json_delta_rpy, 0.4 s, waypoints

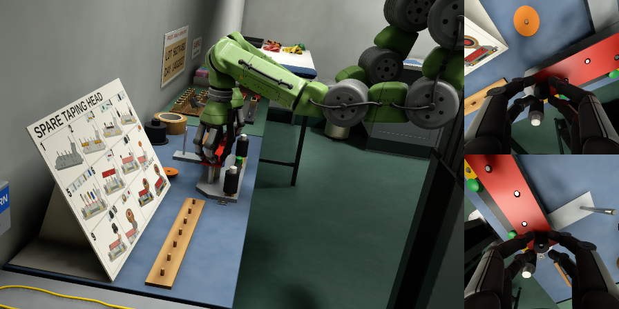R 542 -111 92, 0 0 -100, 88 -47 0, 20, tips 18 -18 147, 18 18 146, -18 18 146, -18 -19 147. L 543 66 92, 0 0 -100, -49 -87 0, 20, tips 19 18 147, 18 -18 147, -18 -19 147, -18 19 146. Base. Camera 415 1180 525, 7 -93 -35, -98 -12 13

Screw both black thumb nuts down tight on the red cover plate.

{"right": {"position": {"x": -0.4, "y": 0.0, "z": -1.2}, "rotation": {"roll": 0.1, "pitch": 0.1, "yaw": 50.8}, "thumb": {"thumb_x": -0.2, "thumb_y": 0.1, "thumb_z": 0.2}, "index": {"index_x": 0.0, "index_y": 0.2, "index_z": 0.1}, "middle": {"middle_x": 0.0, "middle_y": -0.7, "middle_z": -0.1}, "ring": {"ring_x": 0.0, "ring_y": 1.5, "ring_z": 0.0}}, "left": {"position": {"x": -1.0, "y": -0.1, "z": -0.2}, "rotation": {"roll": 0.0, "pitch": 0.1, "yaw": 50.4}, "thumb": {"thumb_x": 0.0, "thumb_y": 0.2, "thumb_z": 0.0}, "index": {"index_x": 0.0, "index_y": -0.6, "index_z": 0.2}, "middle": {"middle_x": 0.0, "middle_y": 1.3, "middle_z": -0.3}, "ring": {"ring_x": 0.0, "ring_y": -1.1, "ring_z": -0.1}}, "base": {"forward": -0.1, "left": -0.1, "turn_left": 0.0}}
